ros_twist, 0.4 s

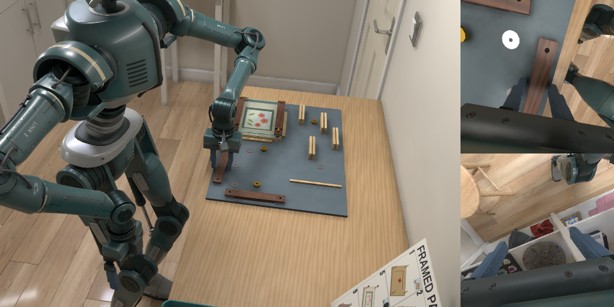R 222 -352 16, 0 -1 -100, 1 100 -1, 110. L 306 105 29, -1 0 -100, -99 -16 1, 41. Base. Camera 702 -1020 1003, -25 75 -61, 94 34 4

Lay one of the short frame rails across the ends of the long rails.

right_twist: {linear: {x: 0.000, y: 0.000, z: 0.000}, angular: {x: 0.00, y: 0.00, z: 0.00}}
right_gripper: {position: 0.110}
left_twist: {linear: {x: 0.001, y: 0.000, z: -0.011}, angular: {x: 0.00, y: -0.02, z: 0.00}}
left_gripper: {position: 0.001}
cmd_vel: {linear: {x: 0.000, y: 0.000}, angular: {z: 0.000}}
